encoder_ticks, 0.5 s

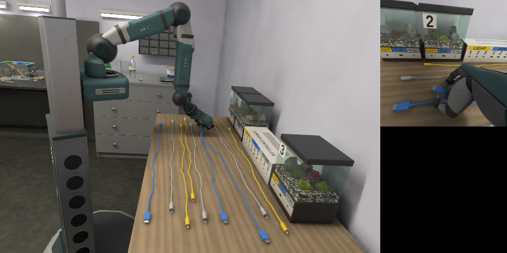R joints 13 57 124 -47 53, 549 -79 28, 41 40 -82, 60 -80 -8, 3, tips 19 33 107, 19 59 109, 6 43 63. Torso joints 721. Base. Camera -203 -1050 491, 52 77 -35, 84 -53 8
2201,2701,3460,1518,2652,3,19,33,107,19,59,109,6,43,63,721,0,0,2048

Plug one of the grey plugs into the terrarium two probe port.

2270,2576,3642,1641,2850,0,21,55,93,23,37,94,6,45,62,721,0,0,2048
